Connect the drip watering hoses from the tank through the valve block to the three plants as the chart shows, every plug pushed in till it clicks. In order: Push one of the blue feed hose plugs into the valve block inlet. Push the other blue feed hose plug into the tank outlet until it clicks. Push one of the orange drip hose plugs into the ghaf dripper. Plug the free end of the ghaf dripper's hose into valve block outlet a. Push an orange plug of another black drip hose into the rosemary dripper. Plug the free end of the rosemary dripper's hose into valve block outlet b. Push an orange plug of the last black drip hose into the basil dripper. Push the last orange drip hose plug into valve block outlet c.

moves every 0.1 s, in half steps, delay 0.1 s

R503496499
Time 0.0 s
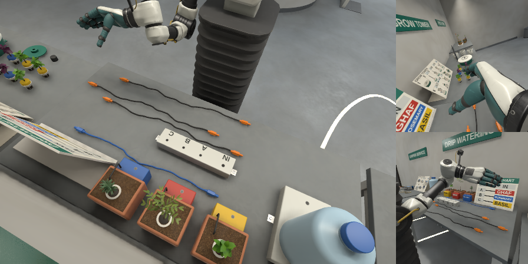C556 R413601418432549446431482571096t515488623i521606624m504606625r487607622l472604602e492624486

Rm500498500
Ri498500500m500481499r500489501l500498501
R502498501i496500500m500456485r500458494l502476507
Ri495500500m502444462r502436467l506446496
Rm502457456r503448447l507438468
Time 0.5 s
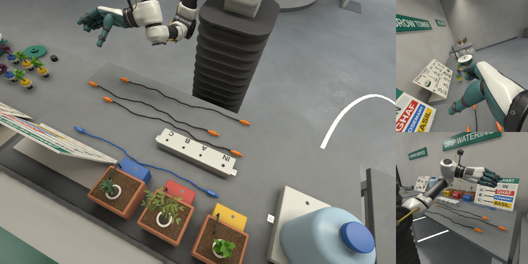C556 R413601418432550446431482571087t515488623i518605624m504574618r487579621l473591608e492624486

Ri498500500m502481468r502476454l504461454
Rr501496475l502487462
Rm500499494r500500493l500501483
Rm500500495
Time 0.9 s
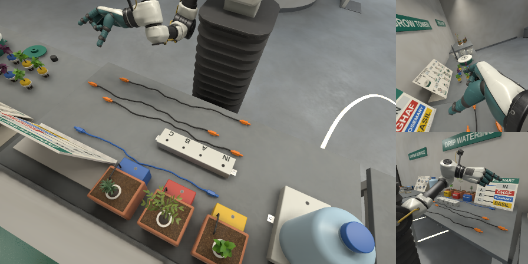C556 R413601418432550446431482571071t515488623i516605624m506544579r490540568l478539563e492624486

R503504499r500500498
R503518499l501500499e497518503
R503536499e497536503
R503548499e497548503
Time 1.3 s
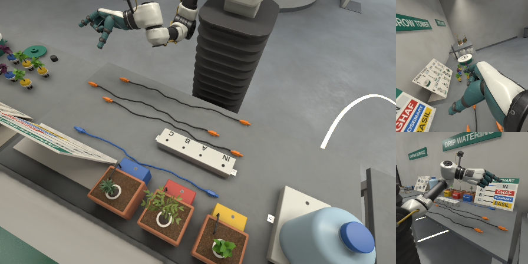C556 R413604418432549446431482571072t515488623i516605624m506544574r490540566l479539560e492625487

R503542499e495546503
R502532501e494544500
R502516501e491534495
hold
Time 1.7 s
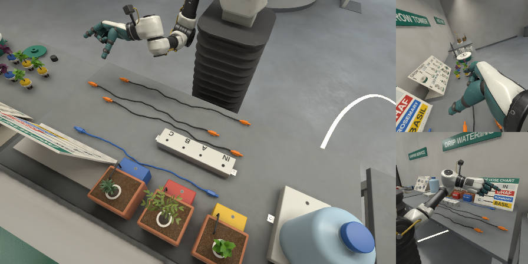C556 R413613418432550446431482571072t515488623i516605624m506544574r490540566l479539560e492635487

hold
hold
hold
hold
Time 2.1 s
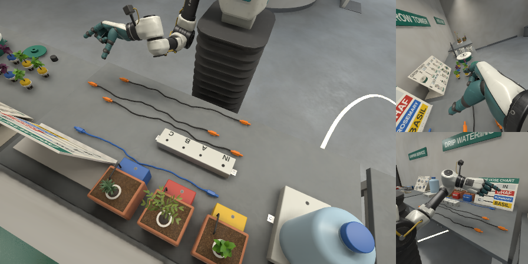C556 R413613418432549446431482571072t515488623i516605624m506544574r490540566l479539560e492637486

B500501504
B501504514
B501509529
B501514544
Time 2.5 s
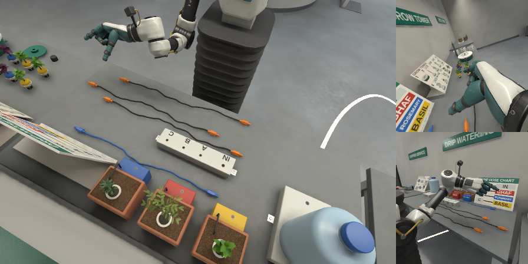C556 R415613414433550444429483569072t515488623i516605624m506544574r490540566l479539560e492637485

B502517555
B502520566
B502522571
B502523573
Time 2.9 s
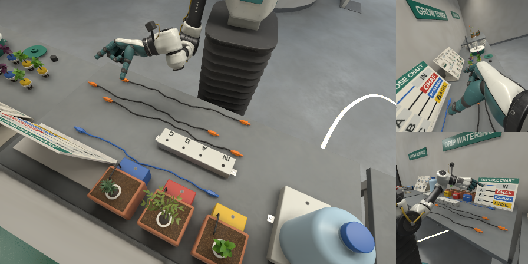C556 R436613387444550434419482556072t515488623i516605624m506544574r490540566l479539560e499637472

B502522571
B501520566
B501518559
B501514546
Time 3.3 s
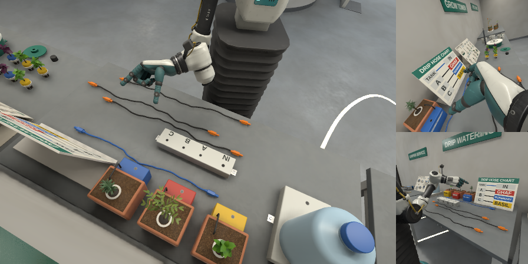C556 R462613364457550425410482540072t515488623i516605624m506544574r490540566l479539560e509637458

B501510533
B501505518
hold
hold
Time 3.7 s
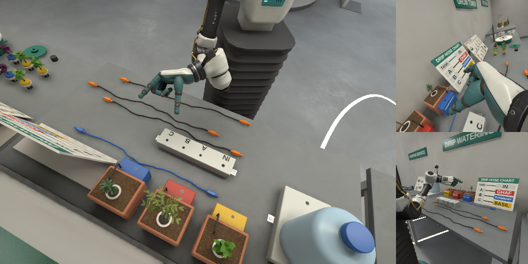C556 R479613353465550421406482530072t515488623i516605624m506544574r490540566l479539560e515636451

hold
hold
hold
hold
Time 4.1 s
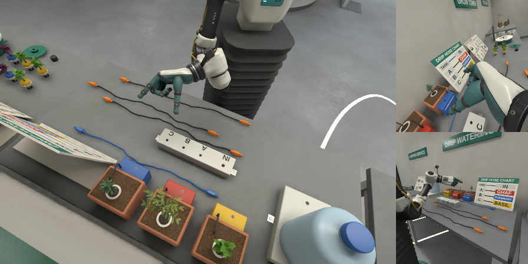C556 R478613354465550421406482530072t515488623i516605624m506544574r490540566l479539560e516637451

hold
hold
R515502486506488502500t500506502i499494502
R531508470510476501500t500512501i499489501
R544514456516464501500i500488501
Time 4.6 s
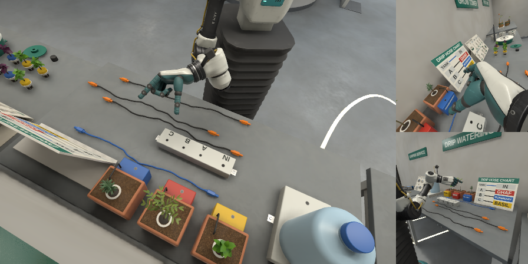C556 R479613353467551420406482527070t515489623i515605624m506544574r490540566l479539560e516637451

R552518445518456502500t500511499i500489497
R556520440520452502500t500509495i500489489
R554522440520452502500t500511489i501486483
R554524438520452502500t500512484i501489486
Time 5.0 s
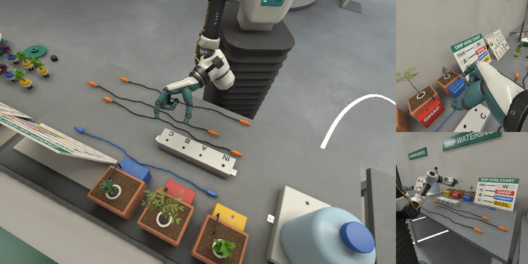C556 R490618342490561421402479496047t515504623i515587622m506544574r490540566l479539560e520637449

R556528440520452502500t501510486i502490492
R556532439521452501500t501512492i501491498
R556536439521452501500t500506498i500499499
R557540437520452502500t500504498i500495498m500500499r500501499l500500499
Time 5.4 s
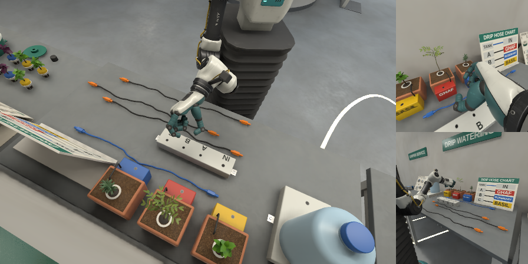C556 R503625329515572432410481460025t516518607i517573608m506544574r490540566l479539560e521635442

R556546439520452502500t500501500i500497500m501500500r500501500
R557550437520452502500t501501500
R554552438520454502500t501502500i500499501
R554552440520452502500t500504499i500497499
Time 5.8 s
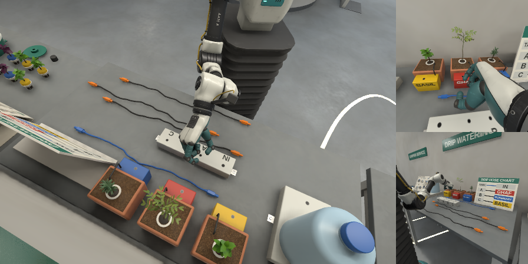C556 R515636316534581452430488430019t516522607i517569607m507544574r490540566l479539559e522631431

R550552445520454502500t501510497i502491496m499500497r500500497l500500498
R540552454516464501500t500502499i500498499m499500500r500499500l500500501
R532548468510478501500t500499501i499503501r500500501l500500501
R520542484504488501500r500500502
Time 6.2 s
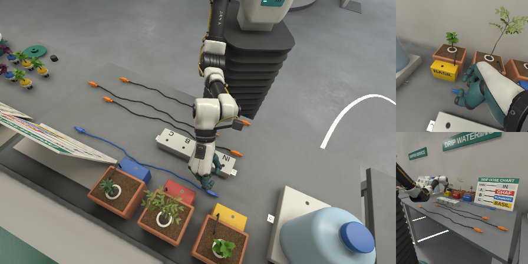C556 R526648305544587476455498411009t517529605i518563605m506544573r490540564l479539558e524624417

R508530496502496501500
R501516503
hold
hold
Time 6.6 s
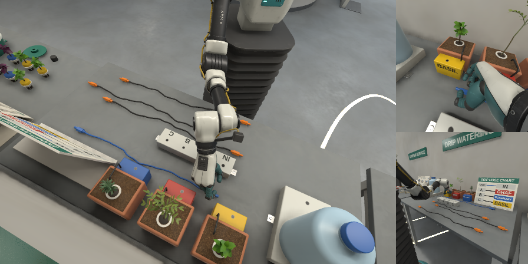C556 R528655303545587481460500408015t517526606i517568607m506544574r490540566l478539560e525622415

R501498503
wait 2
R501494504
R503494505
R503494503
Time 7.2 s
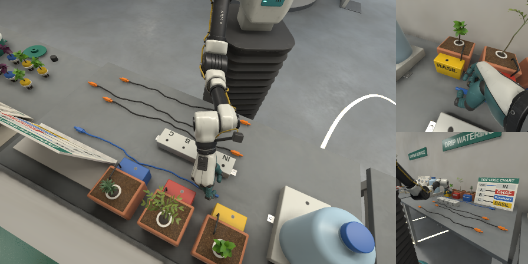C556 R528655303544588481460500408015t517526606i517568607m506544574r490540566l478539560e525622415

hold
hold
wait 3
R492512499t500502499i500498499
R484530497500502500500t501507498i501494498m500500498r500500498l501500498
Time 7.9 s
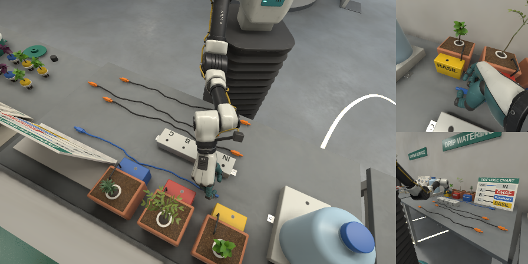C556 R528655303544588481460500408015t517526606i517568607m506544574r490540566l478539560e525622415

R477544494t500504499i500497499m500500499r500500499l501500500
R477546492t501508498i501493498m500500498r500500497l500500498
R485544495t500497501i500502501m500500502r500500501l500500501
R487542500500502500500
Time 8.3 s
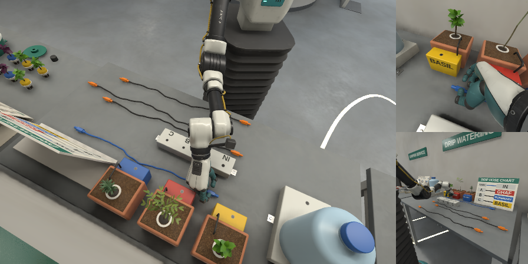C556 R525663301545587480460500408008t517531605i518564606m506543572r490540565l479539559e523621413

R489544503i499504502
R484538503m500501502r500500502
R482532504r500500501
hold
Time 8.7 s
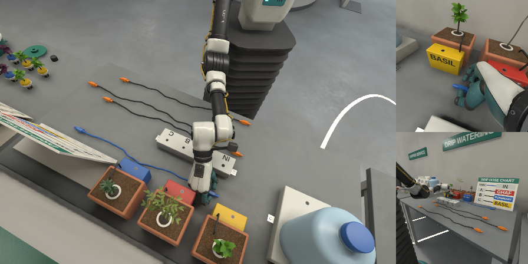C556 R526667301541589478459495409012t518527606i517567608m506543574r490540566l479539560e525621413

Rr500500499
Rm501500500
Rt500505500i501495500
Rm500500499
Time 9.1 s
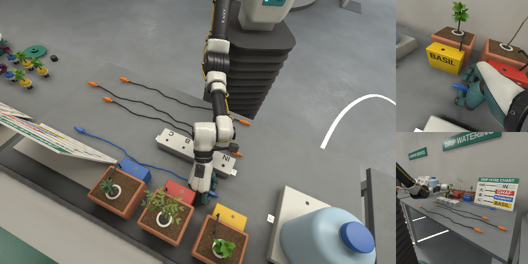C556 R526667301539589477459494409013t518527606i517567608m506544575r490540566l479539560e525621413

Ri501495500
Ri500495500
Ri500495500
Rt500501500i500495500
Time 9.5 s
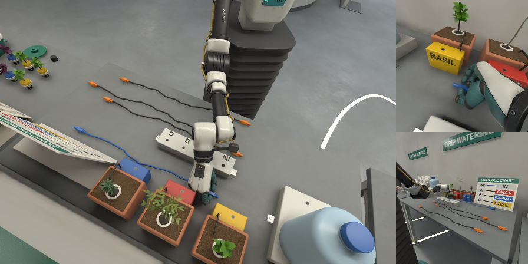C556 R525667301538589477460494409005t518532606i518561608m506544574r490540566l479539560e525621413

Rt500503500i501495500
Rt500504500i501495500
Rt500502499i500497498
Rt501507496i502492495m500500498r500500498l500500498
Rt502513493i503487491m500500497r500500497
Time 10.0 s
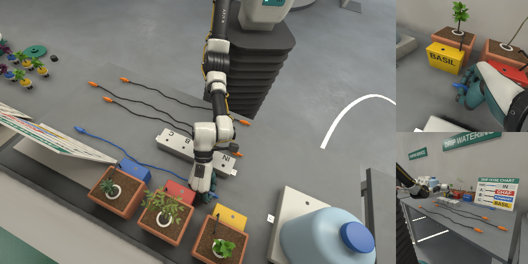C556 R526667301539589477460494409002t518533607i519557609m506544574r490540566l479539560e525621413

Rt502515492i503485491m500500497l501500497
R479520506t501515492m500500497r500500497
R479514506m500500497r500500497l501501497
R479504506t500514493m500500497
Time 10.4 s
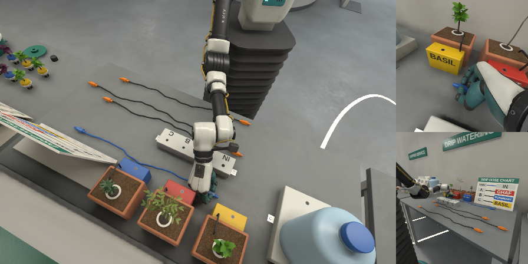C556 R526667301539589477459494409000t519535605i519556607m506544571r490540563l479539557e525621413

R479486506m500500497r500500497l500500498
R479464506503500491500t501511495i502490495m501500497r500500497l500500498
R483444507496494499500m501500497l500500498
R491458508497492501500m500501497r500501498l500501498
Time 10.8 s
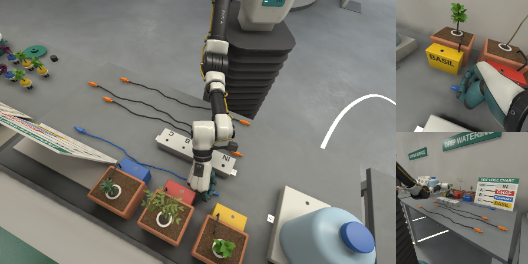C556 R525666301540589479459497409000t519540604i520551605m506543567r490540560l479540554e524622414

Rt501512493i503488493l500501498
Rt501513493r499501499
R506494502m500501499r499501499l500501499
Rt500508496i502492496m500501497r500501497l500501498
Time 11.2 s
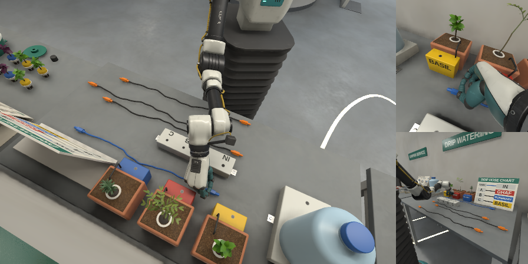C556 R523660302540589479462495407000t519540605i520550606m506544563r490541557l478541552e522622415

Rt500504498i501497498
R501496503t499500499i501500500
R504488508501500498500t499498500i500503501m500500501r500500501l500500501
R506476513501500496500t499491502i499511501m500498506r500499504l501499503
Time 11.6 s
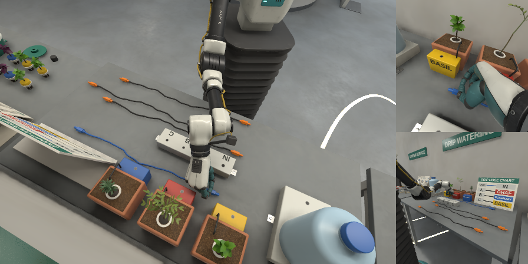C556 R523659302541589479463496407000t518540606i520550607m506545561r490542555l478542550e522622415

R507476517502498494500t499487501i498517501m500499508r500499507l501498506
R508484520504498493500t499486502i497516500m500499511l501498508
R507498517t500492501m500500509
R504510508t500497500r500500502l500499504
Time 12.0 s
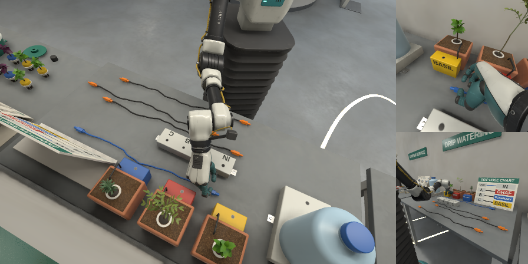C556 R525656305544588481463499407012t517527607i518566608m506544569r491540561l479540555e521623417

R503512503501500498500t500500499r500500502
R502504501
Rt500501499i500499500r500500502
Rr499500502
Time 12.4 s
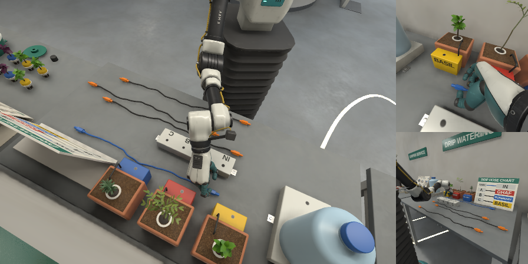C556 R525658306545587482463500407017t517525607i517570608m506544574r491540563l479539559e521624417

hold
hold
Rr500500501
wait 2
R501510496t500501500i500498500
R503524492t500506499i501493498m500500498r500500498l500501499
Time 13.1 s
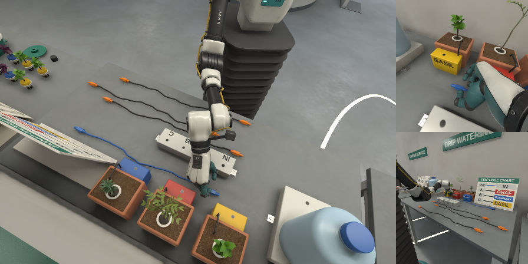C556 R525658306545587482463500407015t517526606i517569608m506544574r490540566l479539559e521624417

R504534489t500503499i500497499m500500499r500500499l501500500
R502536488t501509498i502492497m500500497r500500498l500500498
R503532492t500498501i499502501m500500501r500500501l500500501
R503528499l500500501
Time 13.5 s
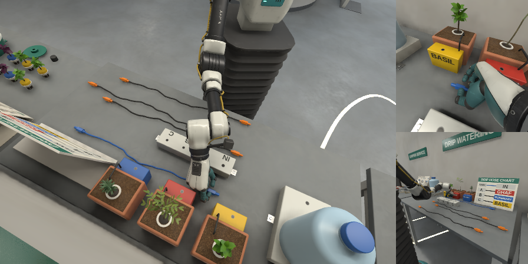C556 R525666303545587482463500407006t518532605i518562606m506543572r490540564l479539558e522622415

R500522500i499505502m500500503
R500512500r500500501
hold
hold
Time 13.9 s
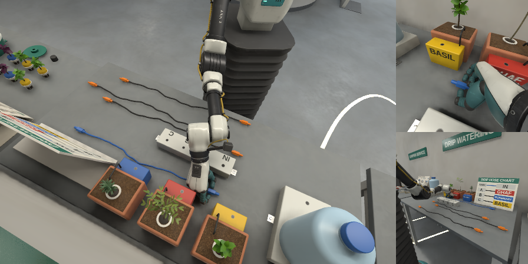C556 R525670303545587481463499407012t517528606i517567608m506543574r490540566l479539560e523622414

hold
Rt500505500i500495500
hold
hold
Rt500499500i501495500m500500501
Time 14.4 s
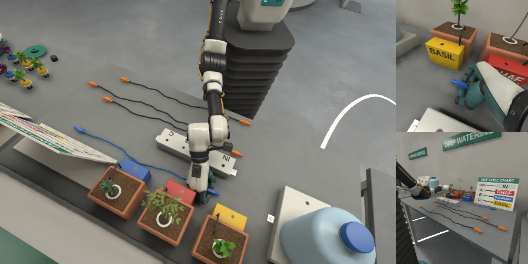C556 R525670303544588481463499407008t517530606i518564608m506543574r490540566l479539560e523622414

Rt500497500i501495500
Rt500498500i500499500
Rt501505497i501496497m500500499r500500499l500500499
Rt501513495i501492494m500500497r500500497l501500497
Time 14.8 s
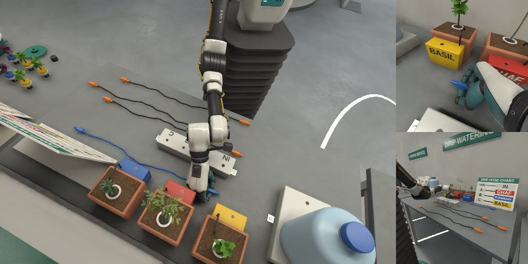C556 R525670303544588481463499407008t517529607i518560608m506543574r490540566l479539560e523622414

Rt502516493i503488492
Rt501514494m500500497r500500497
R502494501t501515493i502487494m500500497r500500497l501500497
R502486501m500500497
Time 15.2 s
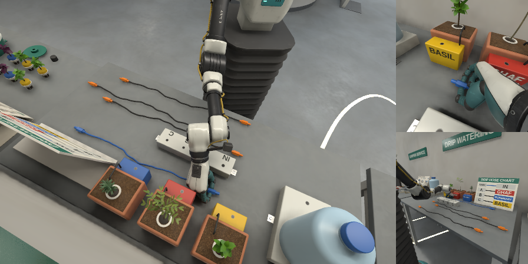C556 R525670303545588481463499407003t518532606i521558605m506544571r490540563l479539557e523622414

R502472501m500500497r500500497
R500454500500498500500t502515492i499486494m500500497r500500497l500500498
R503440503498494506500
R507436511493488515500i500486493m500500497r500501497l500501498
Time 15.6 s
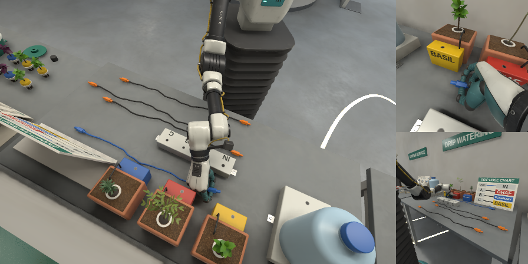C556 R525666303545587482463500407003t516533606i522558607m506544567r490540560l479539554e523622415

R510444514492484518500
R508458513492486516500
R506474508494492511500i503486492m500501498r500501499l500501499
R504488506
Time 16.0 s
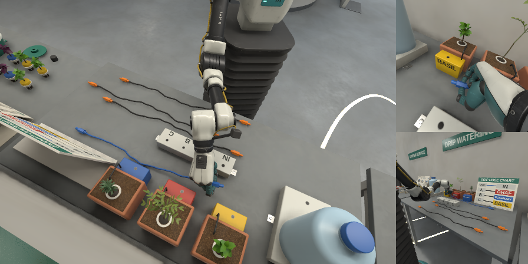C556 R526655305537591480472491404003t516533607i518558607m507544564r490541557l479540552e523624417

hold
Rr499501499l500501499
hold
R503492503496494505500
R506486508491486516500
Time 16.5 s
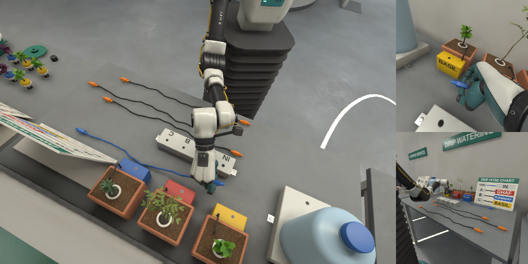C556 R526654305535591480473489404003t516533607i518558607m507545563r490542556l478542551e523624418

R510482514483480526500
R513480517479476533500
R515480520475472536500
R515478520475470538500
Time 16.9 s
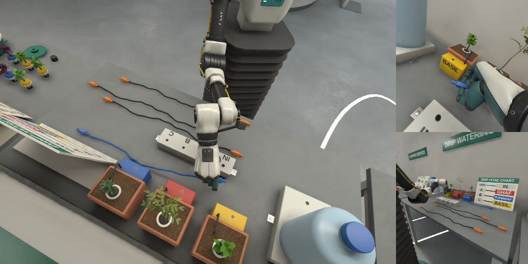C556 R527652307523594474489476404003t516533607i518558607m507545563r490542556l478542551e525627422

R515478520475470536500
R513478519475470536500
R512480521475470538500
R512480521475470538500
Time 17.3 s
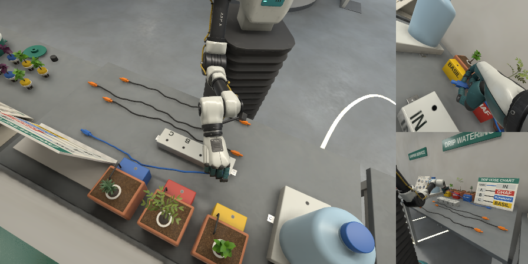C556 R529648310505591460519459411003t516533607i518558607m507545563r490542556l478542551e526630428

R513480519475470536500
R513480519475470536500t501515491r500501500
R513480519475470536500
R510480520475470538500
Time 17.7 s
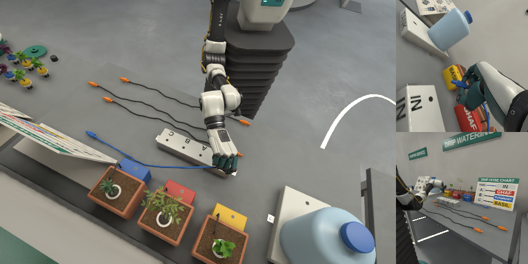C556 R531644313492582443549453426003t516533607i518558607m507545563r490542556l478542551e526633435

R510482520475470538500
R510482520475470538500
R508482520475470538500
R509484518475470538500
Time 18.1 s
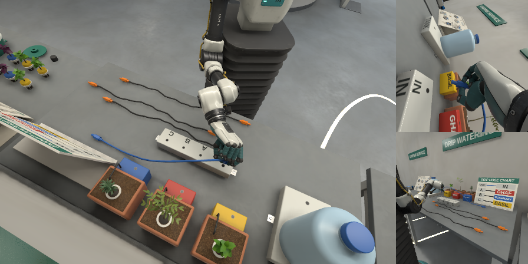C556 R533640317485566426575459448003t515533607i518558607m507545563r490543556l478542551e524635440

R507486517475470536500
R505488516475470536500
R506494515475470536500
R508504515478472535500
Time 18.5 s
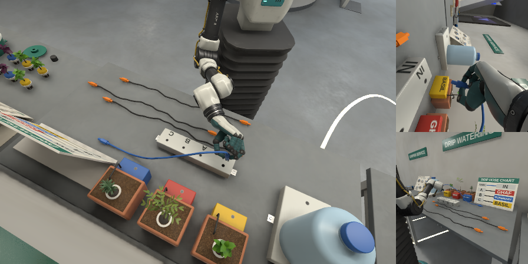C556 R534637319487550414591472469003t515533607i518558607m507545563r490543556l478542551e518635444

R506516513483478526500
R504526508490486518500
R501524503495494509500
hold
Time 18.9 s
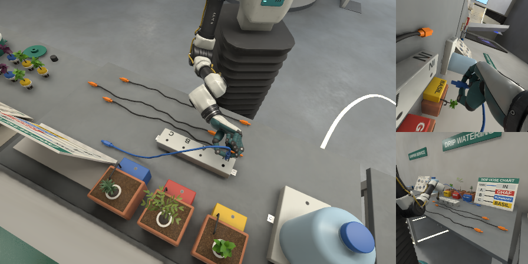C556 R535639322494534406599490490003t515533607i518558607m507545563r490543556l478542551e513635446

hold
hold
hold
hold
